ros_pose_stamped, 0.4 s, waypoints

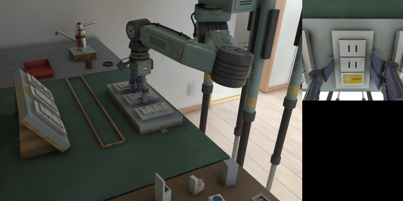R 508 -22 50, 0 -1 -100, -1 -100 1, 69. Base. Camera 898 876 540, -39 -80 -47, -90 44 0
pose: {position: {x: 0.5075, y: -0.0222, z: 0.0499}, orientation: {x: 1.000, y: -0.005, z: 0.001, w: 0.003}}
gripper: {position: 0.0691}
base: {forward: 0.0000, left: 0.0000, turn_left: 0.000}

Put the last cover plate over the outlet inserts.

pose: {position: {x: 0.5076, y: -0.0222, z: 0.0488}, orientation: {x: 1.000, y: -0.005, z: -0.001, w: -0.003}}
gripper: {position: 0.0793}
